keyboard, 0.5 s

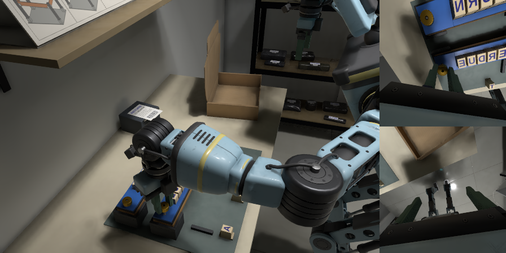R 385 419 1028, 0 100 0, 50 0 87, 110. L -92 590 496, -1 100 0, 76 0 65, 24. Base. Camera 694, -3 58 81, 100 4 0

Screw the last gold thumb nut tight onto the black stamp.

L> f10 s1 x13
